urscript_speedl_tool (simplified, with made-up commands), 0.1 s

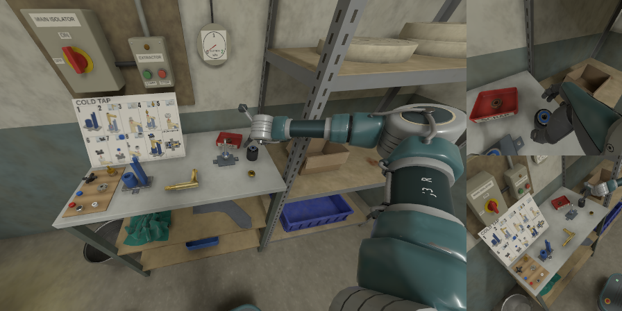R 83 422 565, -36 87 35, 70 1 71, 70, tips 15 4 124, 24 89 125, 6 89 125, -10 40 66, -21 39 59. Camera 523, 0 67 74, 100 0 0

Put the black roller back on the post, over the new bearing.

speedl(in_tool([-0.030, 0.020, 0.027, 0.00, 0.00, 0.00]), a=5)
rq_move(68)
set_thumb([0.000, 0.000, 0.000])
set_index([0.000, 0.000, 0.000])
set_middle([0.000, 0.000, 0.000])
set_ring([0.000, 0.000, 0.000])
set_little([0.000, 0.000, 0.000])
